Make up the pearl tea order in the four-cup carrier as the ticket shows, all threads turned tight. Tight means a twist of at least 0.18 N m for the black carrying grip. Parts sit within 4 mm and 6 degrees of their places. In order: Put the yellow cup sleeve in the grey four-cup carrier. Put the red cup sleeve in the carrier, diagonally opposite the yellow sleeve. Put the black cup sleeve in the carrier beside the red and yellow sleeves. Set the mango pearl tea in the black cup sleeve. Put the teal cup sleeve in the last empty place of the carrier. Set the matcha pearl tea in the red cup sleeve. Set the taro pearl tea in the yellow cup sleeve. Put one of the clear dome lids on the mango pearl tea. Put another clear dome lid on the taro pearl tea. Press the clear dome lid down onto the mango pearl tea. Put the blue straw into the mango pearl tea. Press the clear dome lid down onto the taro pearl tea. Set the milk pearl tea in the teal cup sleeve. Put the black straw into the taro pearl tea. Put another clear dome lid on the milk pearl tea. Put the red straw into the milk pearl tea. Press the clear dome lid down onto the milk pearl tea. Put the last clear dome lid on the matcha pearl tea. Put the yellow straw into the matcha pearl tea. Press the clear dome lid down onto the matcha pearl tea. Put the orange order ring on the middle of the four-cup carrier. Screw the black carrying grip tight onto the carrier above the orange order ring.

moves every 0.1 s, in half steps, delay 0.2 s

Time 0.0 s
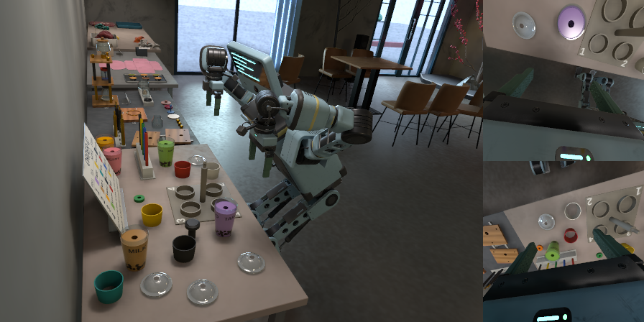C527 R484623597500600500534500406110e479597669 L529634500500600499465501594110e604594509

hold
R500496500 L500496500
R500486500e492504490 L500486500e501496493
R503472501e487502486 L503472501e502486488
R502460499e492490486 L502460499e502474490
R500452500e499478487 L500452500e500466496
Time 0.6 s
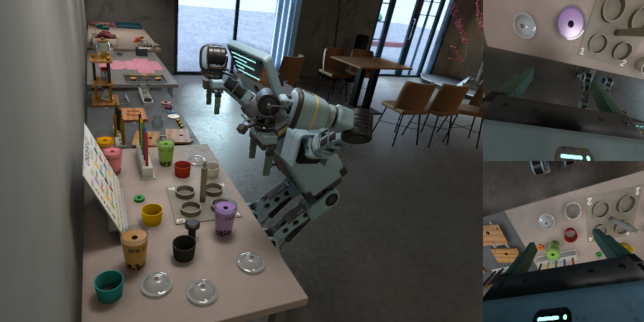C527 R484619597500600500534500406110e478597667 L530629500500600499465501594110e604592508

R501446502501500502500e505468491 L500446500e499462498
R501452502e507462497 L500452500500500500500e500460500
R502456499e509458501 L500456500e503460501
R499456498e509456501 L500456500e503460501
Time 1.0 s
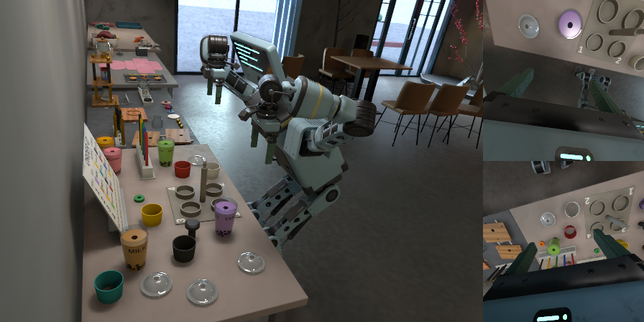C527 R484609597500600500534500406110e479590665 L530620500500600499465500594110e604584507

R500458500e508456503 L500458500e502460499
R500456500e508456503 L500456500e502460499
R500454500e510456502 L500454500e501458502
R500456500e507458501 L500456500e501460502
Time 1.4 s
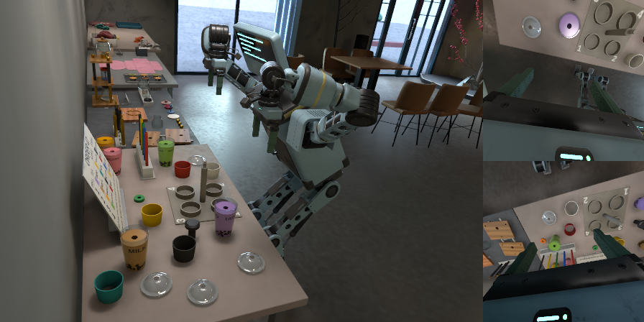C527 R484599597500600500534500406110e481581665 L530610500500600499465500594110e604575507

R500458500e505458502 L500460500e503460501
R498458501e507458501 L500458500e503458501
R497460499e507458501 L498458501e500458500
R499464498e505460502 L498464501e501460497
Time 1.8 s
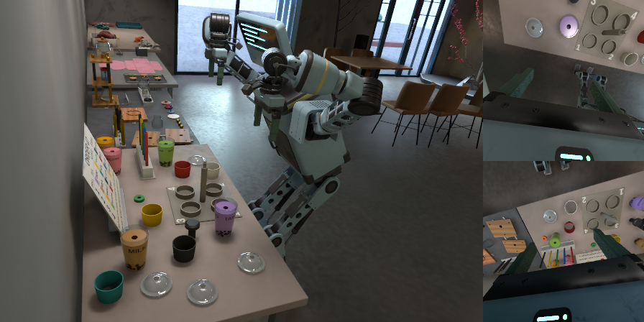C527 R484589597500600500534500406110e482571665 L530599500500600499465500594110e604566508

R499476498499500498500e500468504 L497476499e503464497
R497490499 Le500482496
R496502500
L499502498
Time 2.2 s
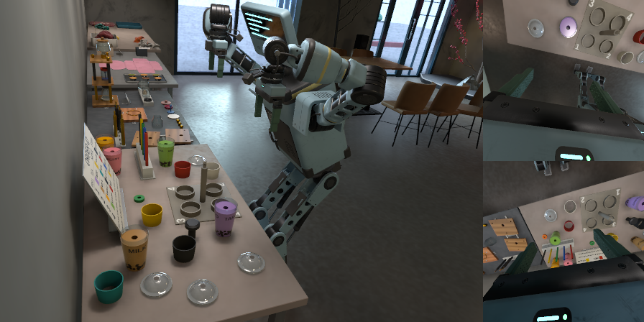C527 R484584597500600500534500406110e483564666 L529595500500600499466501594110e604559507

hold
hold
hold
hold
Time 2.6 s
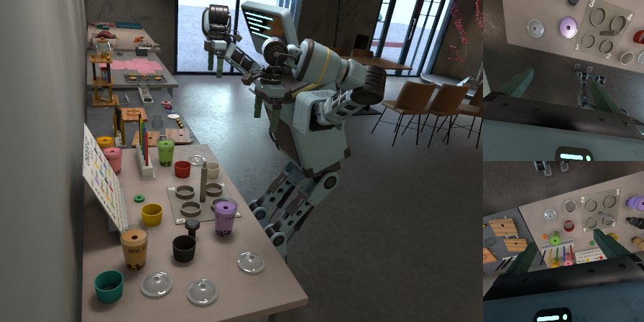C527 R484585597500600500534500406110e483565666 L529595500500600499466501594110e603559507

L504500498
L509502496500498500500
L514504492503496501500
L518506490503494501500
L521508489503492501500e523512497
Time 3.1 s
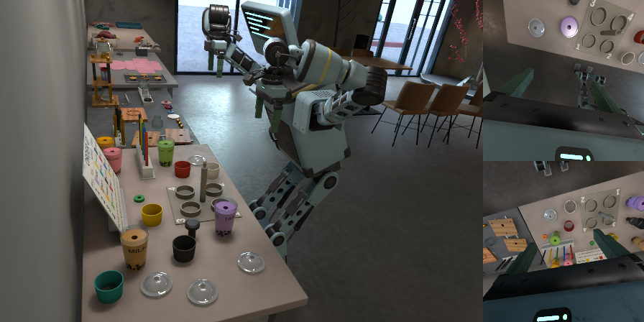C527 R484585597500600500534500406110e483565666 L531596499499600500464499593110e605561506

L525512487503492503500e527514497
L530516488505490502500e533520495
L531520487505490502500e533526491
L532524489508490503500e535532490
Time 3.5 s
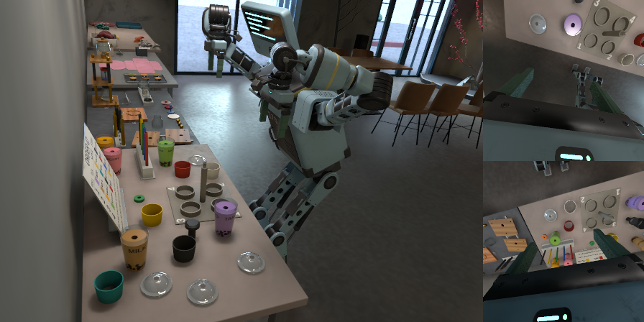C527 R484585597500600500534500406110e483565666 L537599496498600503457496590110e611564505

L531530491508490503500e534538488
L529534492510492502500e531542487
L526536495510492502500e530546488
L524540501510494502500e527550487
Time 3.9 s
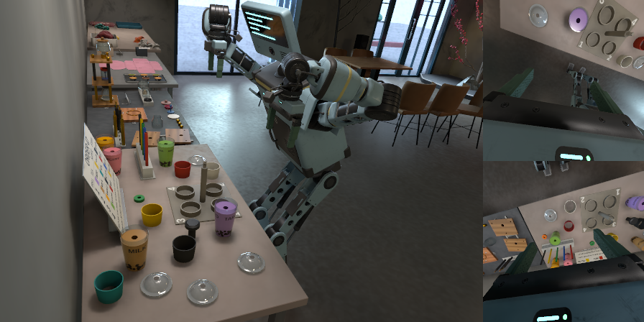C527 R484585597500600500534500406110e483565666 L543605494495599509452490587110e618573502

L518544507512496502500e522554484
L512546512512498502500e515556483
L506548519512500502500e508560484
L497546525512502502500e501560482
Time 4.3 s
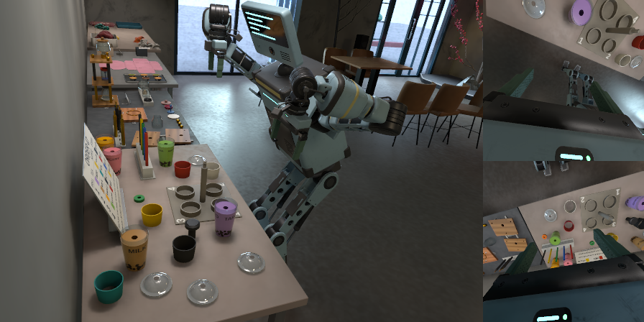C527 R484585597500600500534500406110e483565666 L547614495493598517449482584110e623584499

L491546530512504502500e492560482
L485542537510506502500e483558481
L480540541509510501500e477554481
L476532545507512501500e468550481
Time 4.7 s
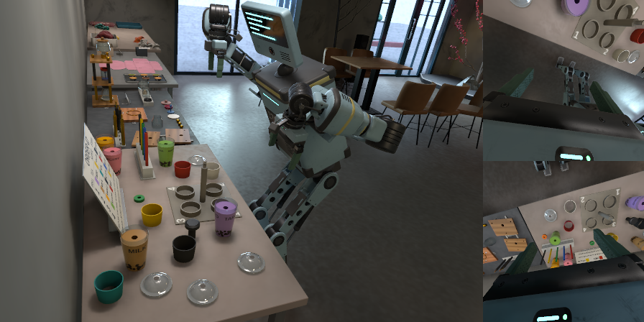C527 R484585597500600500534500406110e483565666 L545624502492596525452474584110e622597495

L473530548504514500500e462548481
L470524552501516502500e456538484
L470520554500518500500e452534483
Re501496502 L471514555498518501500e449524487
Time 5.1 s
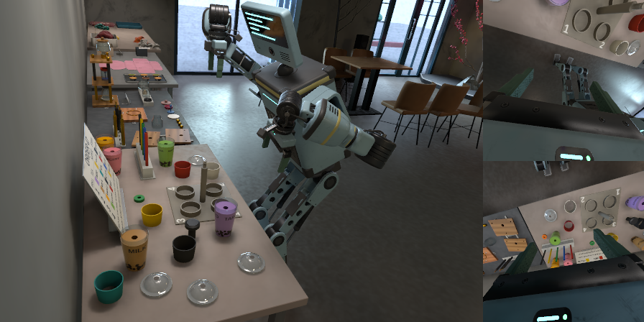C527 R484585597500600500534500406110e483565666 L539631512494596529461471588110e614607491

L470512554494518500500e449514487
L473508555492520501500e442508490
L476502551492518501500e447500492
L481502547489518500500e448496494
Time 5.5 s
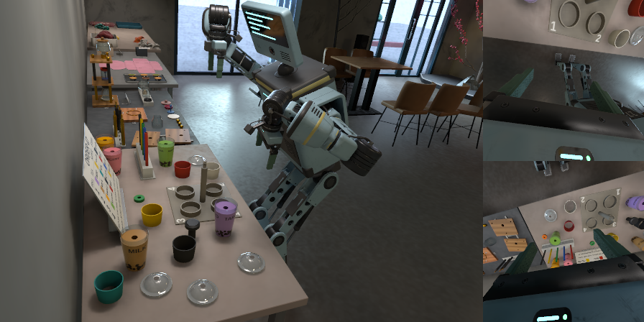C527 R483585597500600500534500406110e483564666 L533634525498597525476475594110e602611489

L484500544487516501500e448494496
L487498540487516501500e454488498
L491498534487514501500e459484500
L491498530487512501500e463482500
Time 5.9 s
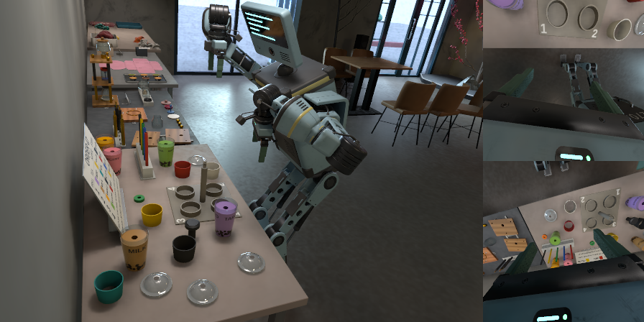C527 R484585597500600500534500406110e483565666 L529633534500599516487484598110e591609488

L494500526487512501500e466484501
L496496521487510501500e471476503
L496496517489508500500e477476503
L497498514492508501500e480484504
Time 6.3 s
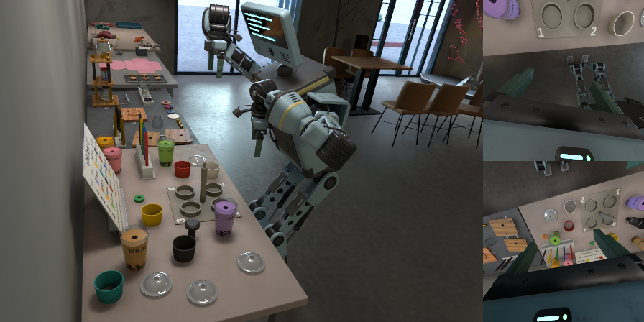C527 R484585597500600500534500406110e483565666 L528633539500600507495493600110e583605489

L498500512492506501500e482488503
L499498507494504500500e487490501
L500498504496502500500
hold
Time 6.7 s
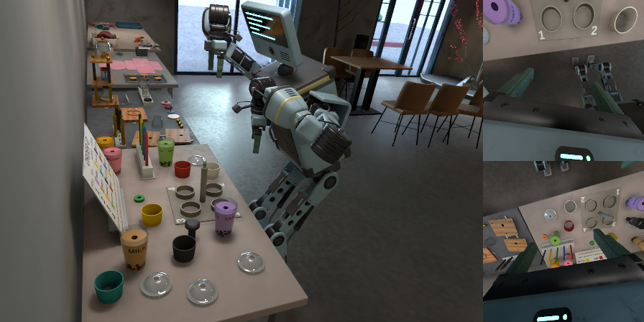C527 R483585597500600500534500406110e483565666 L527633542500600501499499600110e580602489

hold
L500500500
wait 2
B501501500
B503505500
B506510501
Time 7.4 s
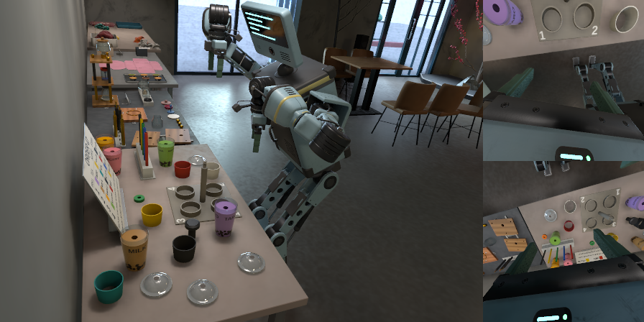C527 R484585597500600500534500406110e483565666 L527633542500600500499500600110e579602489

B510515501
B514519501
B517524501
B519528502
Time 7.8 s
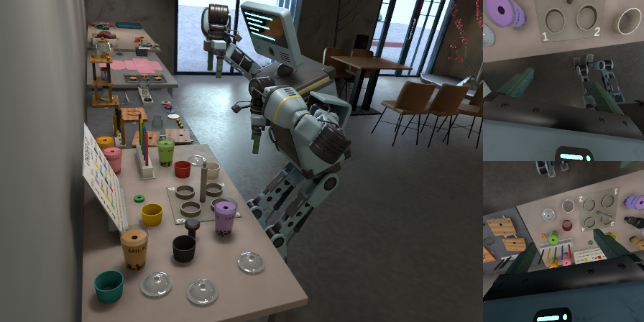C527 R482585590500600500534500406110e481565659 L526633535500600500499500600110e577602483

B521531502
B523533502
B524535502
B525536502
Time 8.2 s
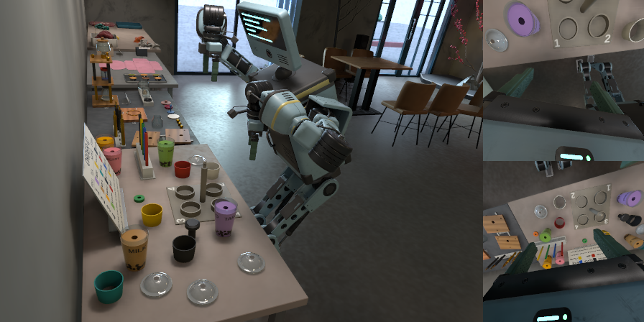C527 R479585576500600500534500406110e477565643 L523633521500600500499500600110e574602467

B525537502
B525537502
B525536502
B524534502
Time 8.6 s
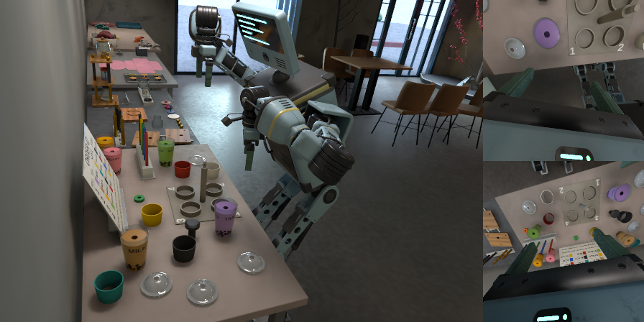C527 R474585554500600500535500406110e472565624 L518633500500600500498500600110e571602448

B522532502
B520529502
B518526502
B515522501
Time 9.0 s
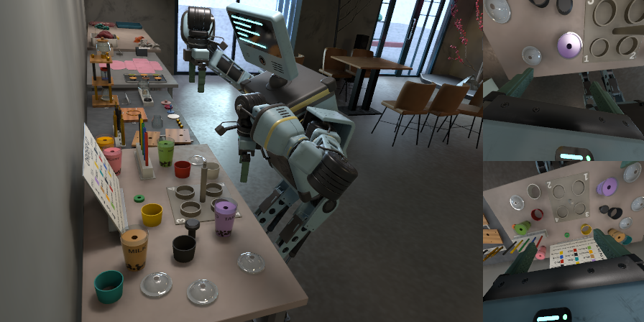C527 R470585537500600500536500407110e468565606 L515633483500600500497500600110e567602432

B512517501
B508512501
B505507500
hold
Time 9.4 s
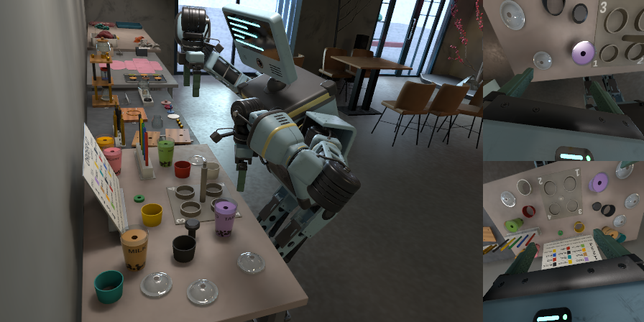C527 R468585527500600500536500407110e465565597 L513633473500600500497500600110e566602423

hold
hold
hold
hold
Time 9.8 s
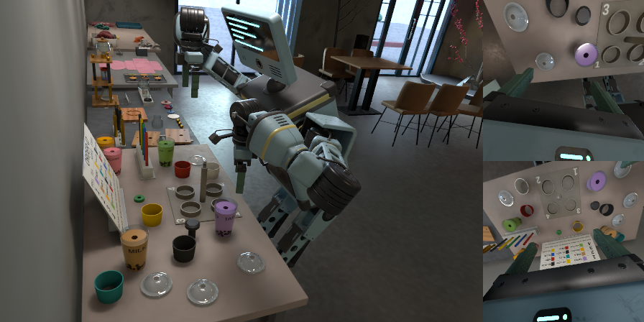C527 R467585527500600500536500407110e465565596 L513633473500600500497500600110e565602422

R498520510500504500460e493500518 L483512507500502500460
R492544523500510500460e487498540 L464524517498502501460
R485568537503516501460e484498559 L443536528497504499460
R484586546503518501460e475512565 L426544535497506499460
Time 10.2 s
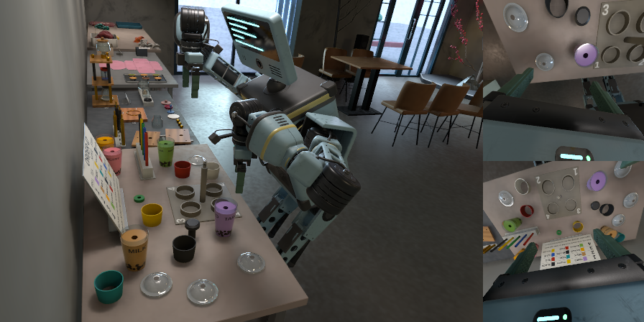C527 R467588528500600500534500406096e464565600 L511635474500600500498500600098e561602422

R484596550502520499460e467530566 L419550539498506501460
R483600553502522499462e467538561 L415554540496506502460
R485596552503522501500 L417554541496506502500
R485598552504520500500 L417554541496506502500
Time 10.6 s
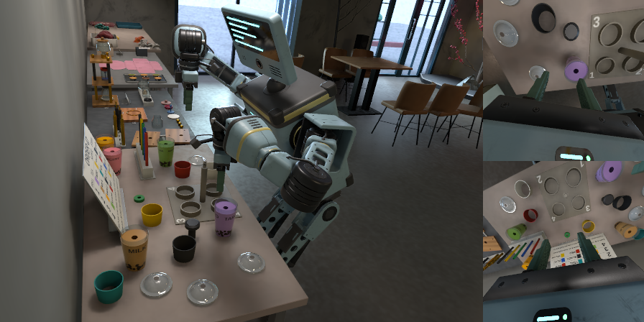C527 R464606538500600502520502402039e458570614 L495644481501600498502502600040e543605428

R485598552504520498500 L415552540
R484598550502520499500e482542551 L415552540498506501500
R484596550502522499500e486540549 L417554539496506502500
R485596552503522501500e487546547 L417554539496506502500
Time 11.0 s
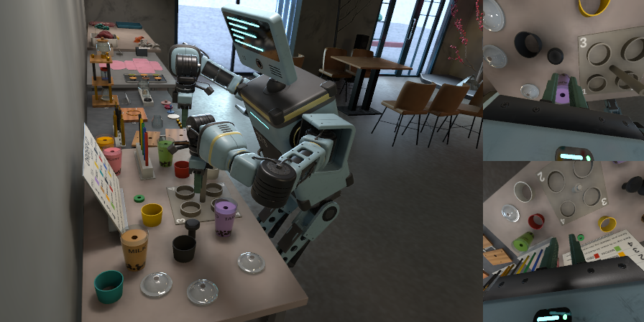C527 R461628549500600504505504400022e453579626 L477656490500600495506504600022e526610437

R485596552503520501500e487556547 L415552540496506502500
R484600550504520498500 L415552540496506502500
R484598550504522498500 L417550539499506503500
R485598552502522499500 L424548536499506503500
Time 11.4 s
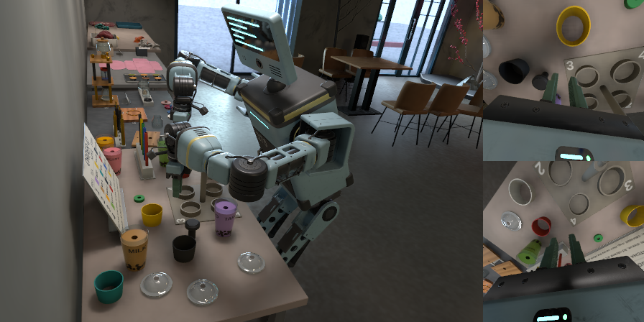C527 R458649561501600506489506401022e450591635 L459667499500600492510507599022e512615451

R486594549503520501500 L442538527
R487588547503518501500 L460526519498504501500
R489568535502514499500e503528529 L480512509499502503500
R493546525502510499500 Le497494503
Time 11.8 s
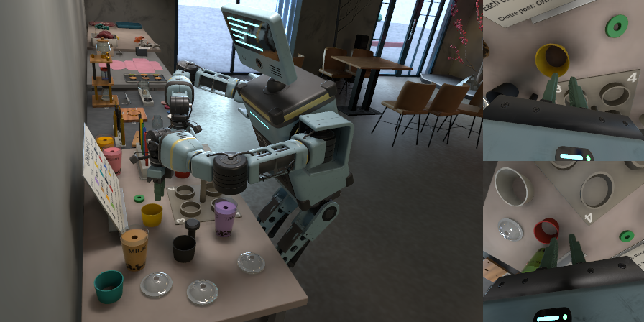C527 R454672573502600508472509404022e450602644 L443677506500600491514509599022e504619463

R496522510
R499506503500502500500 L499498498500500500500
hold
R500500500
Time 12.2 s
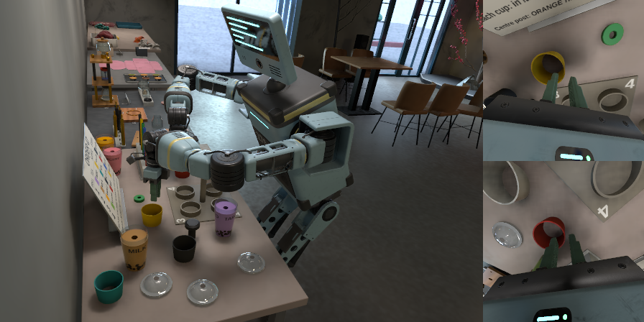C527 R453679576503600509468510406022e451604646 L443677506498600491514509599022e503619463

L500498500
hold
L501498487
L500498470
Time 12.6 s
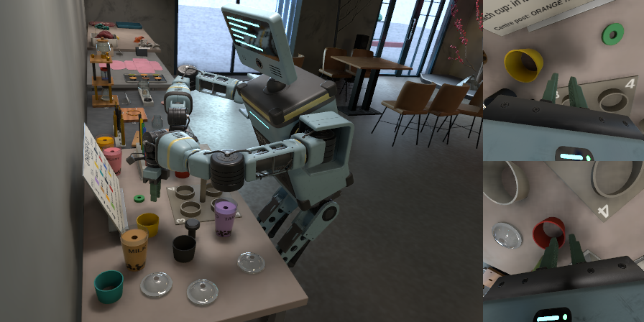C527 R453679576503600509468509406022e451604646 L443677506499600491514509599022e503618463

L499498451
L499498440
L498498444
L500498459
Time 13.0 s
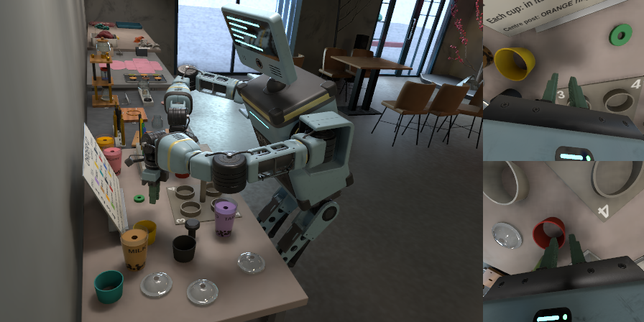C527 R453679576503600509468509406022e451604646 L443677499499600491514509599022e506618458

L500498478
hold
hold
hold
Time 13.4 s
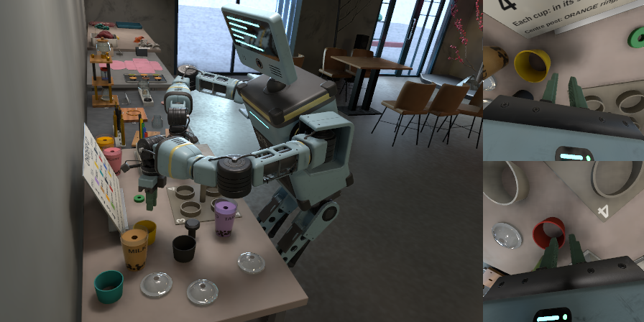C527 R453679576503600509468509406022e451604646 L442677491499600491514509599022e508618455

hold
L500500478
L499500457
L501502450
L502502458
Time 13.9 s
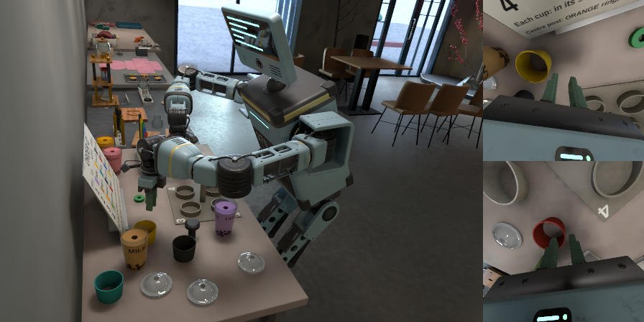C527 R453679576503600509468509406022e450604646 L442676488499600491514509599022e510618454

L501500476
hold
hold
hold
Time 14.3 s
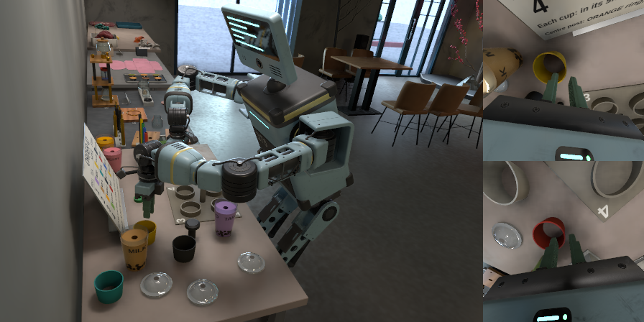C527 R453679576503600509468509406022e451604646 L443677481499600491514509599022e512618451

hold
L500514500e500500500
L500530500e502506499
L500542500
L498546501
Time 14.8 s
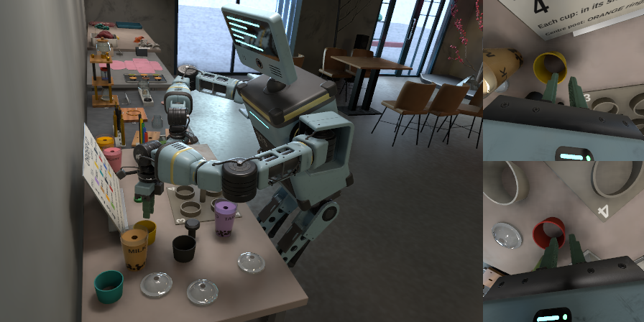C527 R453679576503600509468509406022e450604646 L443679481499600491514509599022e512619451

L500538500
L500524500
L500510500
L500504500
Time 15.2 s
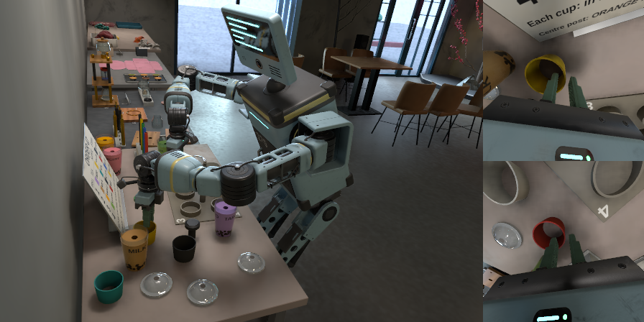C527 R453679576503600509468509406022e450604646 L442687481499600491514509599022e511623452

hold
L500500500501500502478
hold
hold
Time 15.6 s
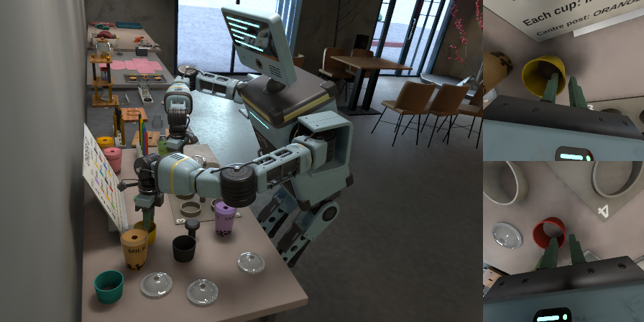C527 R453679576503600509468509406022e450604646 L442688481498600491514509599018e512623452

L500500500
hold
hold
L503480501
L507460506
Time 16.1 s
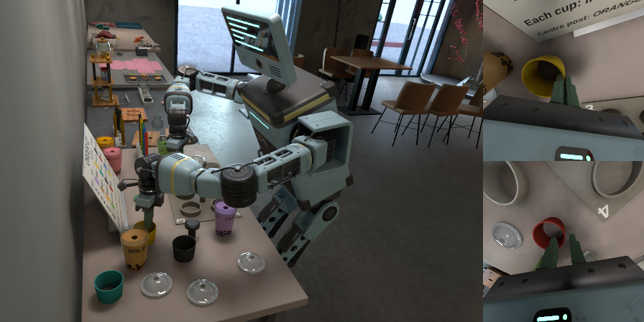C527 R453679576503600509468509406022e450604646 L442688481498600491514509599003e512623452

L527448523
L552448546
L565452557e511476485
L571462561499500498500e510478487
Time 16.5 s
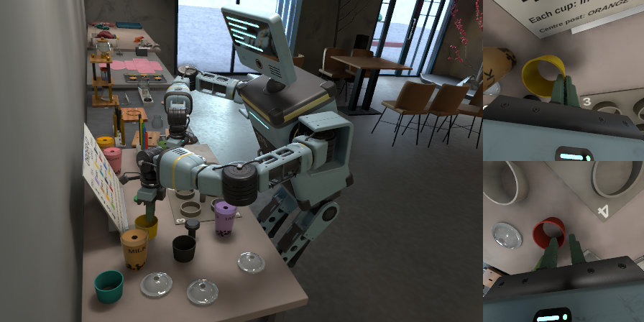C527 R453679576503600509468509406022e450604646 L447680485498600491514509599003e514619449

L575470564e504484494
L578474567
L576472568
L575472566
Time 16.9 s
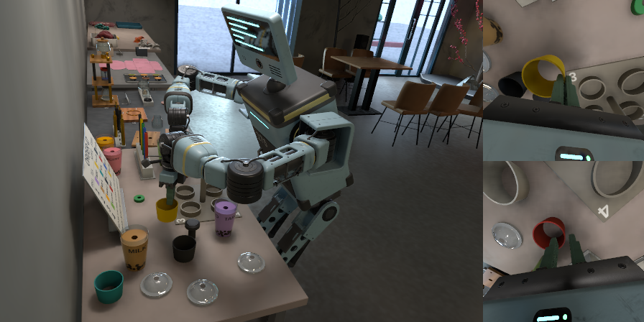C527 R453679576503600509468510406022e450604646 L464671500498600491514510598003e515616447

L576474568
L576474568e481486521
L575474566e478482525
L575478566
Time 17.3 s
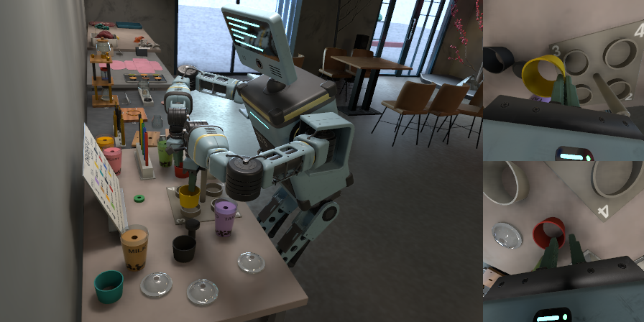C527 R453679576503600509468510406022e450604646 L480665514498600491514510599003e513614449

L576490568
L573510565
L558540551
L541562535
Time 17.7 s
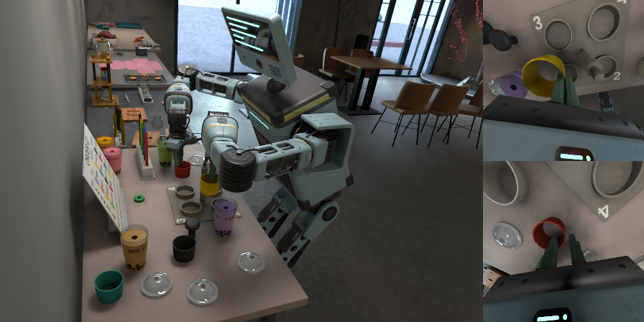C527 R453679576503600509468509406022e450604646 L495663527498600491514510599003e506613457

L523560519
L508546508
L501524502
hold
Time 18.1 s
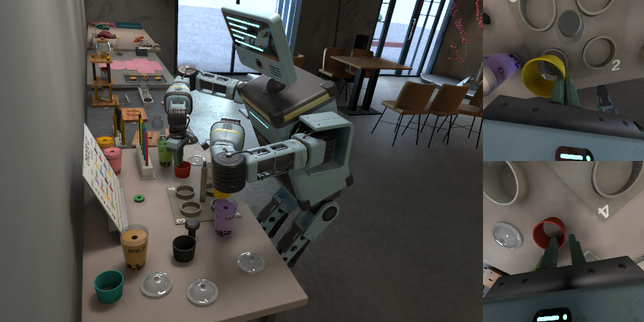C527 R453679576503600509468509406022e450604646 L502675534498600491514509599003e504621462

hold
R501512502 L498516496
R502528504 L495532493
R502540504 L496542495
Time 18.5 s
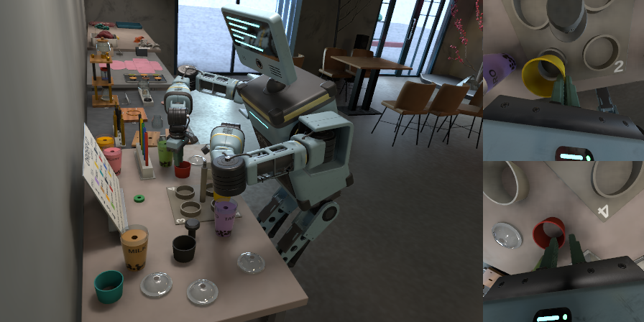C527 R453679576503600509468509406022e450604646 L502676534498600491514509599003e505622461

R501542502 L499542498e504516500
R500534500 L502532499
R500522500 L500520500
R500512500 L500512500
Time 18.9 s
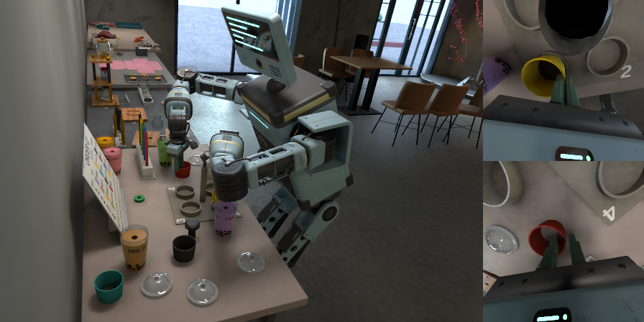C527 R453687577503600509468510406022e450608646 L502685533498600491514509599003e506626461

hold
hold
R500498500500500500478 L500500500500500500512
hold
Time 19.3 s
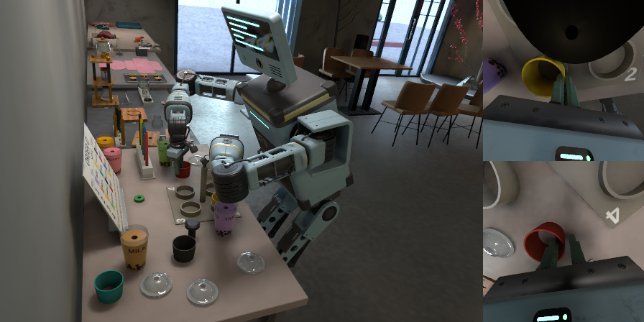C527 R453689577503600509468509406022e450609645 L502687533498600491514510598003e506627461

hold
hold
hold
hold
